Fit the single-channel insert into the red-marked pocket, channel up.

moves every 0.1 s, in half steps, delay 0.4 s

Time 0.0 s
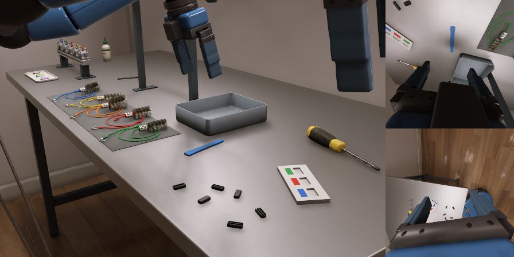C520 R541528354517598501435512425094e457501352 L502555477524597505446509584094e413522460

hold
R500504500 L500506500
R500518500e500518500 L500520500e500518500
R500534500e500536500 L500532500e500536500
R500540500e500542500 L500536500e500542500
R500530500e502534500 L500530500e502536500
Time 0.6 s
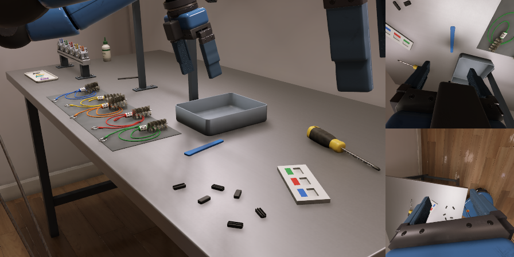C520 R541528354517598501435512425094e457501352 L502555477524597505446509584094e413522460

R500516500e502520500 L500518500e500520500
hold
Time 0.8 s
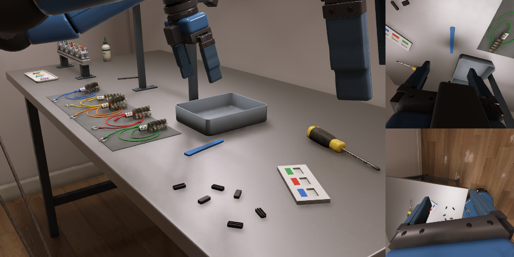C520 R541531354517598501435512425094e457503352 L501558477524597505446509584094e413523460

hold
hold
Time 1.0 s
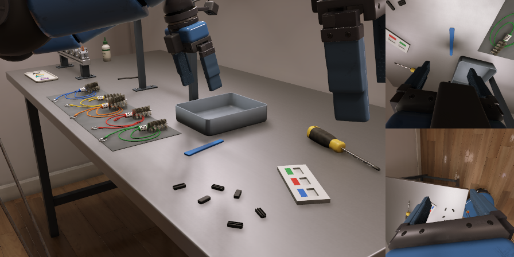C520 R541535354517598501435512425094e457508352 L502562477524597505446509584094e413528460

hold
L492500485498486498460
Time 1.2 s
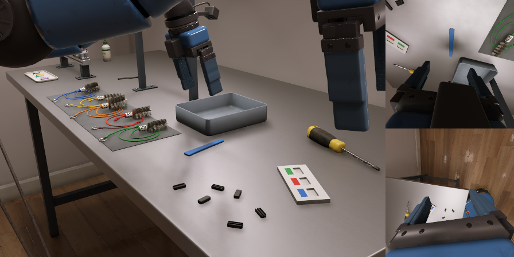C520 R541536354517598501435512425094e458510352 L502563477524597505446509584094e413531460

L486500465494472497460
L479500448491456495460
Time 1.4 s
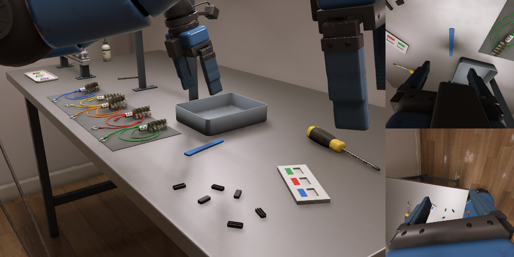C520 R541536354517598501435512425094e458510352 L502563478524597505446509584094e413531460

L473500436489444495500
L471502435485440493500
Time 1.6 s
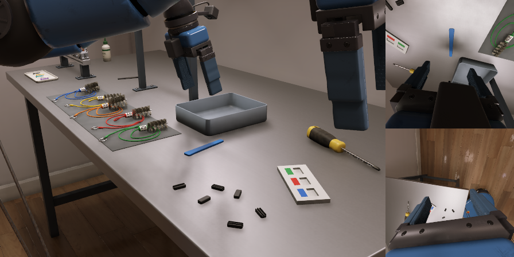C520 R541536354517598501435512425094e458510352 L501563477524597505445509583094e413531460

L473504436485438491460
L478506440485438491464
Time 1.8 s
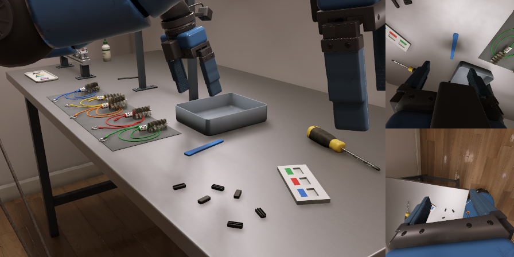C520 R541537354517598501435512425094e457510352 L500563472525597506434512574094e410531459

L478506444483440492500
L480506448483440492500
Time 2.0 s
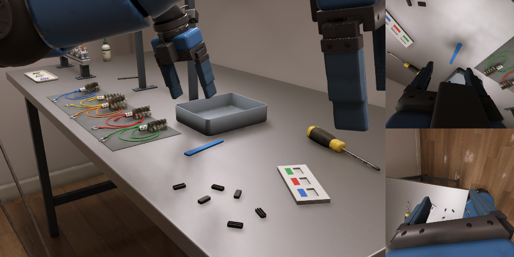C520 R541536354517598501435512425094e458510352 L497563465525596507420517557071e406530459

L483508450485438491500
L483510453485438491500
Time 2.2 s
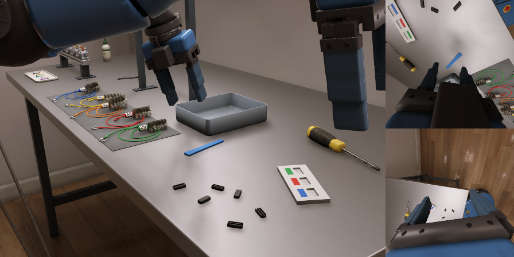C520 R541536354517598501435512425094e457510352 L494564458527596509409522535054e402530460

L484510457483440492500
L486512459481440490500
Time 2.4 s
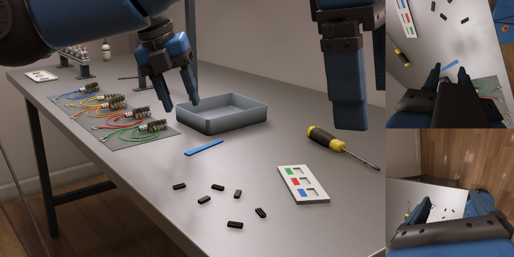C520 R541536354517598501435512425094e457510352 L491565452528596509404527512037e400530461

L488514463483440490500
L491514467483440490500
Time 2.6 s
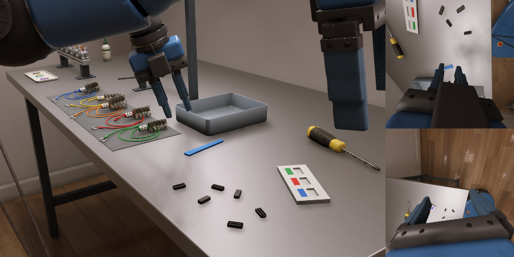C520 R541536354517598501435512425094e457510352 L489566446529595511406530487028e398530463

L493514469481440488500
L495514472481440488500
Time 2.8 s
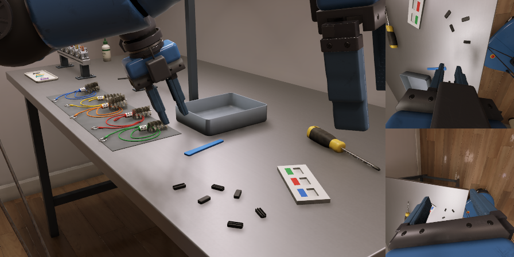C520 R541536354517598501435512425094e458510352 L488567442530595512412532464028e398530464

L495516474481440490500
L498518478481440488500
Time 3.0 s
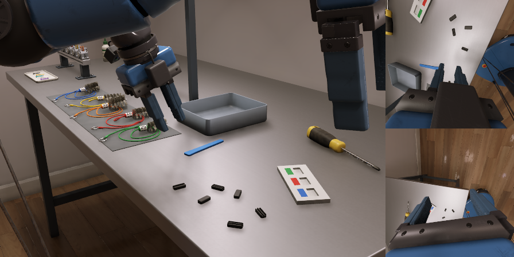C520 R541536354517598501435512425094e458510352 L486569438531594513425533443028e398530465

L498520482481440488500
L498520484481442488500
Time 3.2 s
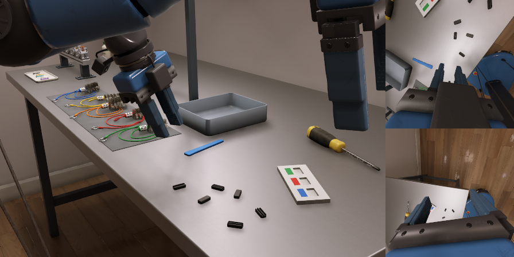C520 R541536354517598501435512425094e458510352 L486570434533594513442531425028e398530466

L501520488481442488500
L503520492480440486500
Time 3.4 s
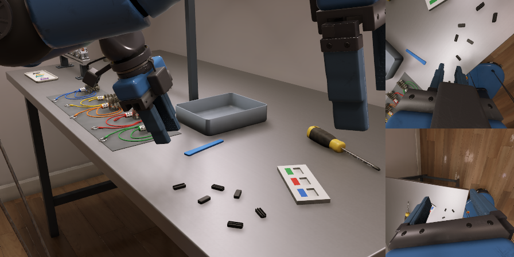C520 R541536354517598501435512425094e457510352 L485572431533593514462527411028e399530466

L505522493480442486500
L506520495483452488500
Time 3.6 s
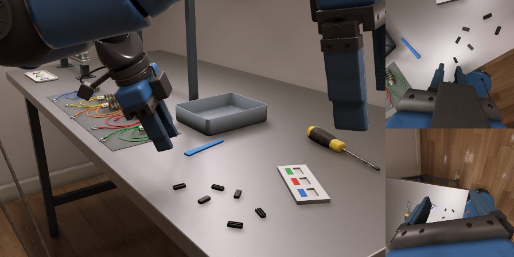C520 R541536354517598501435512425094e457510352 L485575430534593515485522404028e400530466

L506516499487464491500
L506516501491478495500
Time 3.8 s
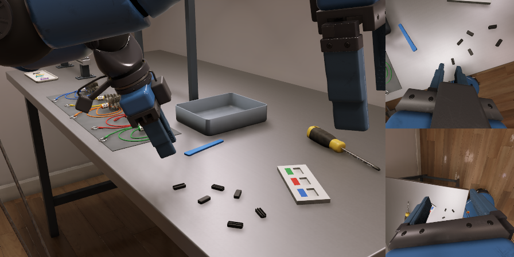C520 R541536354517598501435512425094e457510352 L485577428535592517508515401028e401530466

L506518501496488496500
L502512502498496498500
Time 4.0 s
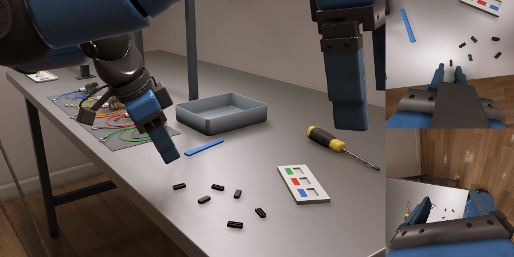C520 R541536354517598501435512425094e457510352 L486579428536591518530507405028e401530466

hold
hold
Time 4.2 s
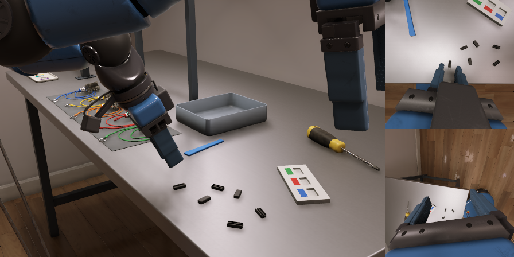C520 R541536354517598501435512425094e457510352 L487581428537591518541502409028e402530466

hold
L506512501
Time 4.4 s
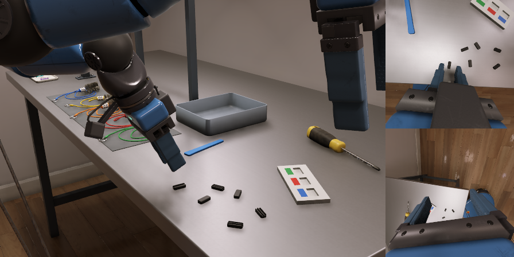C520 R541536354517598501435512425094e457510352 L488583428537591518544500410028e402530466

L515528505
L517534506
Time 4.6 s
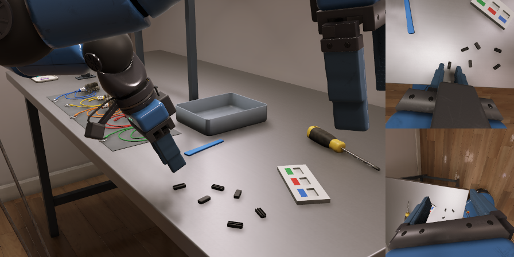C520 R541536354517598501435512425094e457510352 L487583428537591518544500410028e402530466

L515534507
L513528505
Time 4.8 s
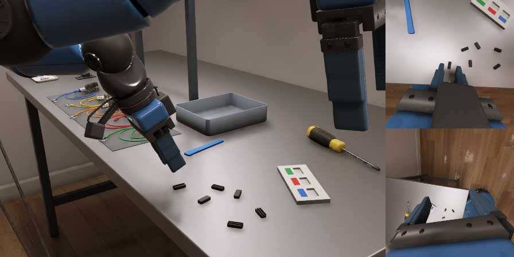C520 R541536354517598501435512425094e457510352 L488584428537591518544500410028e402530466

L508520503
L502510502
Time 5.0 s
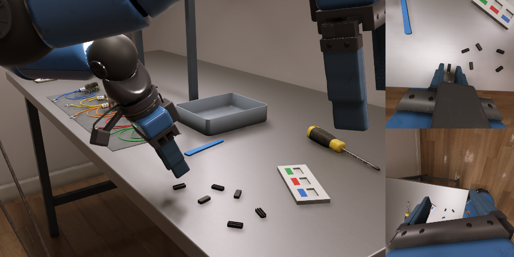C520 R541536354517598501435512425094e457510352 L489588429537591518544500410028e403530465

hold
hold
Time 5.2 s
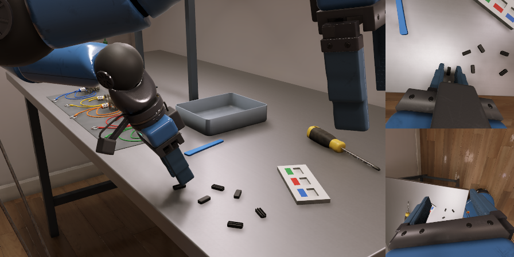C520 R541536354517598501435512425094e457510352 L491591429537591518544500410028e403530464

L500500500500500500480
hold
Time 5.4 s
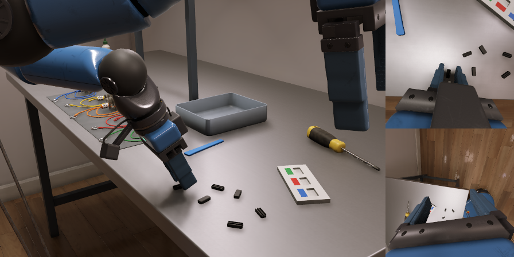C520 R541536354517598501435512425094e457510352 L492593430537591518544500410028e404530463

hold
hold
hold
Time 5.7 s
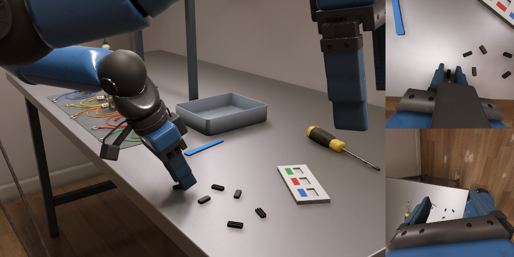C520 R541536354517598501435512425094e457510352 L492593430537591518544500410028e404530463

hold
hold
hold
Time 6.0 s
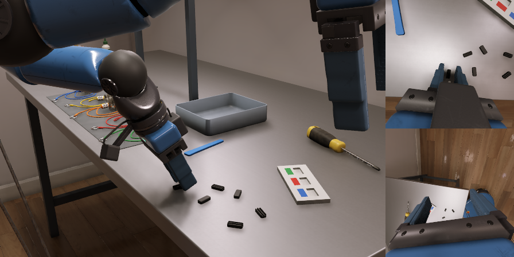C520 R541536354517598501435512425094e457510352 L492593430537591518544500410026e404530463

L500500500500500500497
hold
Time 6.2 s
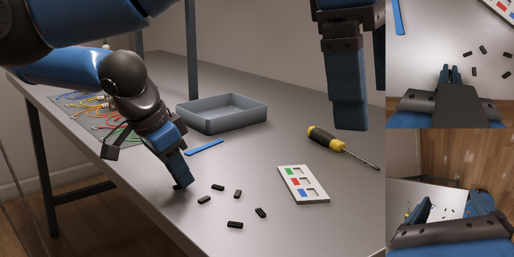C520 R541536354517598501435512425094e457510352 L492593430537591518544500410009e404530463

hold
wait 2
L506484501
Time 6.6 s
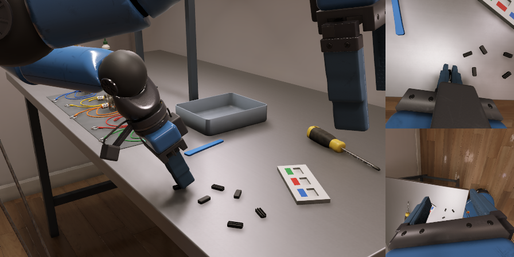C520 R541536354517598501435512425094e457510352 L492593430537591518544500410009e404530463

L512470501500504502500
L518468500501520508500
L526474499501538512500
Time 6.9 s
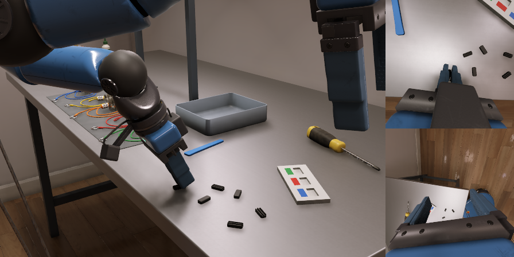C520 R541536354517598501435512425094e457510352 L492593430537591518544500410009e404530463

L538476498502548516500
L546478499502554516500
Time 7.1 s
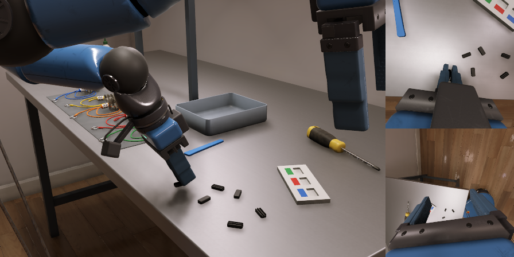C520 R541536354517598501435512425094e457510352 L493591430537591518543500410009e404530463

L554480500501558514500
L560482500499560512500
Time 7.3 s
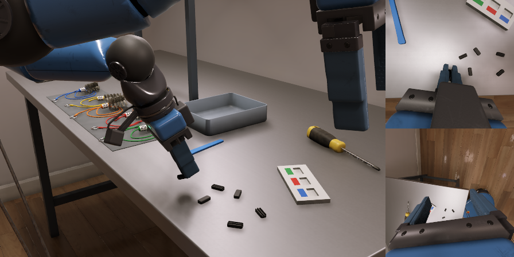C520 R541536354517598501435512425094e457510352 L495588430535592514534502406009e405530462

L566484499497560510500
L568488499497560508500
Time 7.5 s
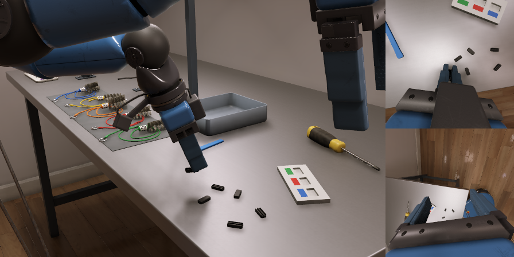C520 R541536354517598501435512425094e457510352 L500585430532594508514504401009e408531460

L570490499497560506500
L570492499494560503500
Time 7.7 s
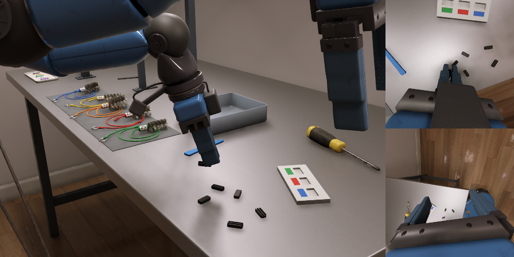C520 R541536354517598501435512425094e457510352 L506583430528596501491504400009e413531458

L568496499492560501500
L566498499492560499500
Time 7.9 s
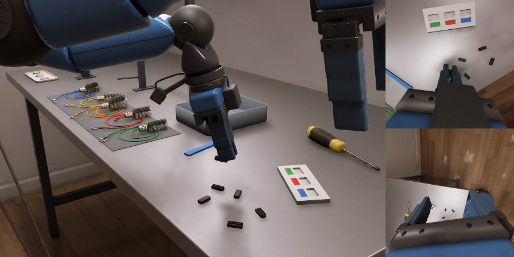C520 R541536354517598501435512425094e457510352 L514582429524597494469502405009e421530456

L562500500492560497500
L556502498489560495500
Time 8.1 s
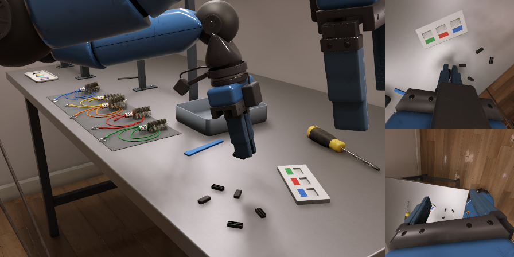C520 R541536354517598501435512425094e457510352 L522581429519597487448499415009e430528454

L550504497487558491500
L540506496487556491500
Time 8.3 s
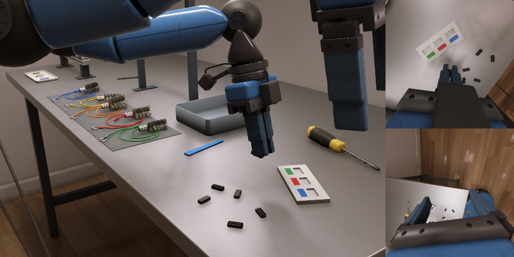C520 R541536354517598501435512425094e457510352 L529581429515597480429496429009e439526454

L528506495489548491500
L518506496491536491500
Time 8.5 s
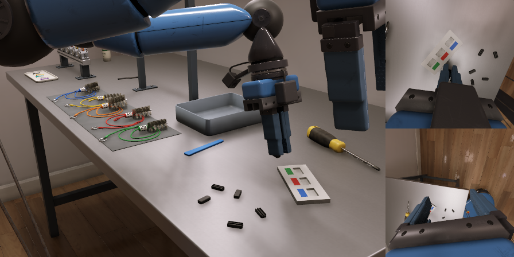C520 R541536354517598501435512425094e457510352 L536581429511596473415495448009e448522454

L510508497493524493500
L506508497496514496500
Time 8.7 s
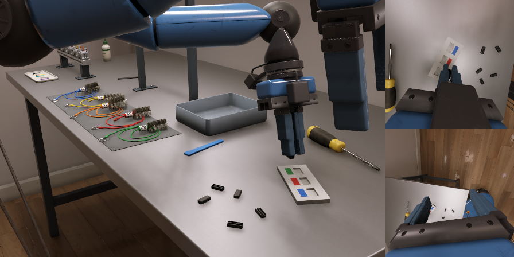C520 R541536354517598501435512425094e457510352 L542582429507594466405496468009e456518455

L502506498498506498500
hold
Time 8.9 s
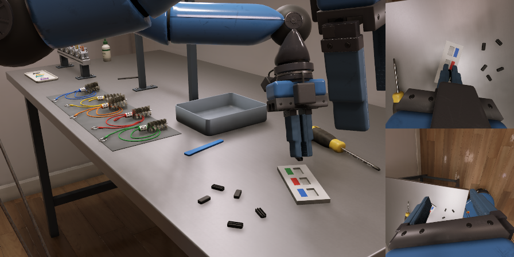C520 R541537354517598501435512425094e457510352 L544583428503592462401498485009e463514456

hold
L500498500
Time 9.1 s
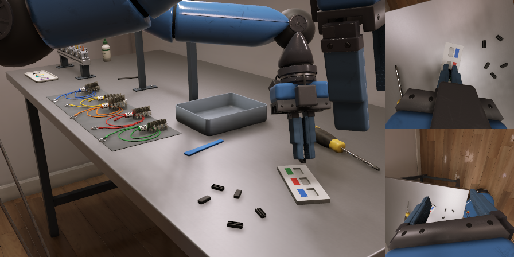C520 R541536354517598501435512425094e457510352 L545584428502591459400499493009e466512456

L500500498
L501508490
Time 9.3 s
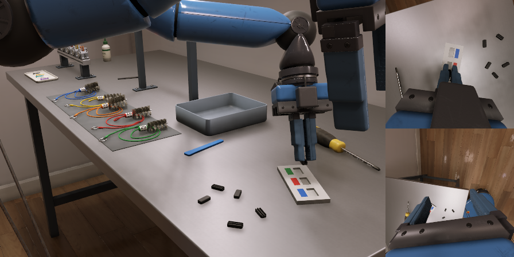C520 R541536354517598501435512425094e457510352 L546584427502591458400500495009e467511456

L500518482
L502522482
L503522486
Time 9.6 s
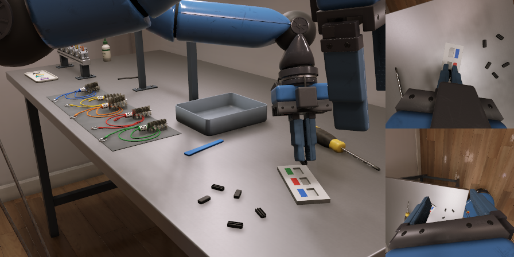C520 R541536354517598501435512425094e457510352 L546584427502591459400500495009e467511456

L501520492
L498516498
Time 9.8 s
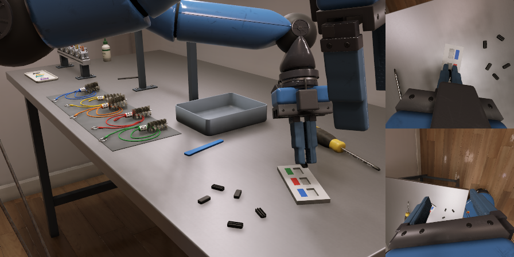C520 R541536354517598501435512425094e457510352 L546586426502591459400500495009e467510456

L500510500
L500508500
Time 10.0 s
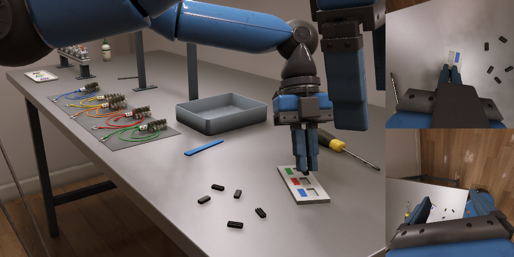C520 R541536354517598501435512425094e457510352 L546588424502591459400500495009e469509455

L500504500
hold
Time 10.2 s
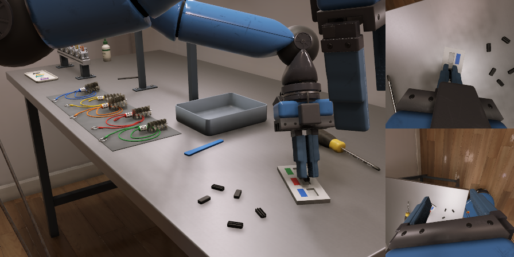C520 R541536354517598501435512425094e457510352 L546591423502591459400500495009e470508454

hold
L498500500500500500513
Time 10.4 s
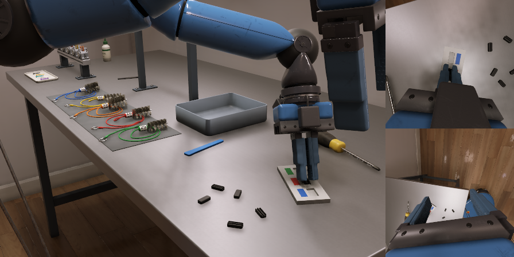C520 R541536354517598501435512425094e457510352 L546592423502591459400500494009e471507454

hold
hold
L500500500
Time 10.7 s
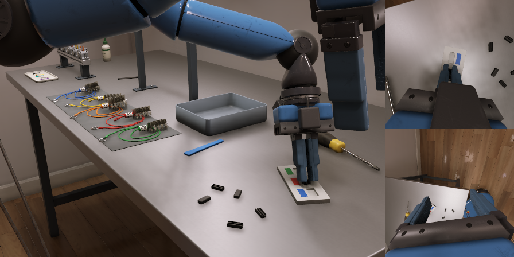C520 R541536354517598501435512425094e457510352 L546592423502591459400500494009e472507454

hold
hold
